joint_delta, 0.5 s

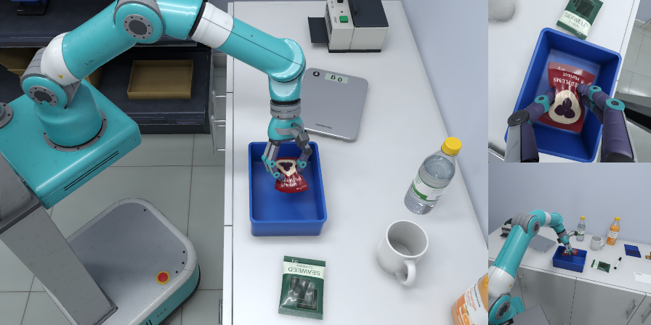R joints 53 45 72 -51 70 147, 282 -468 103, -29 -37 -88, -90 43 11, 32, tips 0 -28 122, 10 17 123, -10 20 123. Torso joints 571. Camera -166 -785 880, 42 41 -81, 70 -71 0

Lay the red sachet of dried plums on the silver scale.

R431495515432490551498t500501499i500499500m500498500
